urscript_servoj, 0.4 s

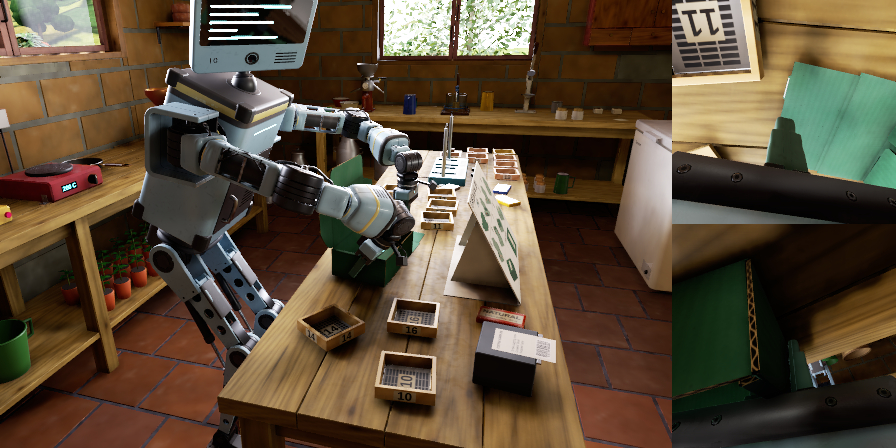R joints 105 21 -108 71 -64 86 59, 455 -130 792, -55 7 -83, -23 -97 8, 12. L joints 104 41 -98 85 83 -75 -145, 549 258 804, 0 0 -100, -19 -98 0, 0. Torso joints 423. Base. Camera 713 -1303 1406, -24 90 -37, 97 25 -2
servoj([1.8274, 0.3664, -1.8922, 1.2327, -1.1096, 1.5017, 1.0382]) # right
rq_move(227) # right
servoj([1.8097, 0.7159, -1.7079, 1.4878, 1.4412, -1.3006, -2.5337]) # left
rq_move(255) # left
set_torso([0.423])
set_base([0.000, 0.000, 0.0000])

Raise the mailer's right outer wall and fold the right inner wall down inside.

servoj([1.8119, 0.3348, -1.9044, 1.1823, -1.0946, 1.5496, 1.0224]) # right
rq_move(232) # right
servoj([1.7601, 0.7250, -1.7201, 1.4207, 1.4270, -1.2449, -2.5994]) # left
set_base([0.000, 0.000, 0.0004])
